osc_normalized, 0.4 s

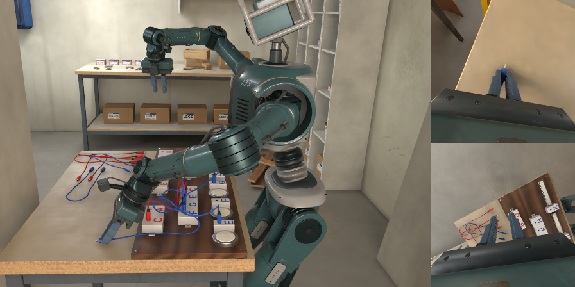R 405 -329 1138, -7 -25 -96, -97 25 0, 26. L 497 312 876, 53 5 -84, 12 -99 1, 11. Base. Camera 285 1222 1432, -6 -95 -31, -100 6 3

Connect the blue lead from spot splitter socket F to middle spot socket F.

[0.000, 0.000, 0.000, 0.000, 0.000, 0.000, 0.53, -0.004, -0.001, 0.177, 0.000, 0.014, -0.006, 0.87, 0.000, 0.000, 0.000]
